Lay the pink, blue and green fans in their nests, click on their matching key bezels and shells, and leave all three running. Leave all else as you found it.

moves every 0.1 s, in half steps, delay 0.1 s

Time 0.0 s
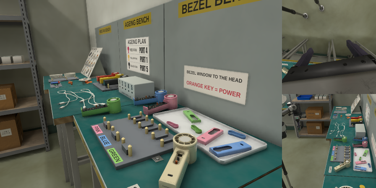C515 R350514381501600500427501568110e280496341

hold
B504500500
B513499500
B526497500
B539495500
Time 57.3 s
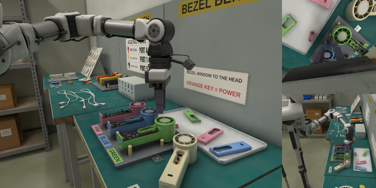C515 R514551392500600500466500406032e435481434

R557550575500574498500
R547560563502562498500
R532550540502542498500
R518530522502524498500
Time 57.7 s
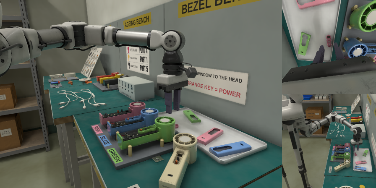C515 R525560407500600500424500435032e440490434

R506512508500510500500
hold
hold
hold
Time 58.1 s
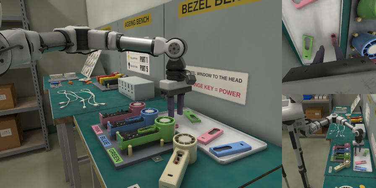C515 R527564410500600500417500444032e441492434

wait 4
R500504498
R500510498
R500522500
R500530500
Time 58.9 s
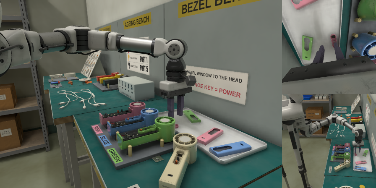C515 R527565410500600500417500444032e441493434

R500526500
R502516500
R504506502
R506504504
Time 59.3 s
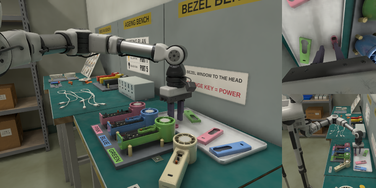C515 R528570410500600500417500444032e442495434

R512502508
R516500512
R514500510
R510498508
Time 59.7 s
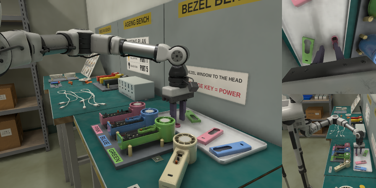C515 R530570411500600500417500444032e444496434

R504492504
R500486500
R496484498
R492486496
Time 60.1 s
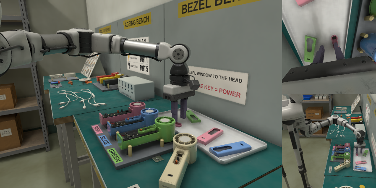C515 R531568412500600500417500444032e444495433

R484492492
R478498488
R482500488
R488500492
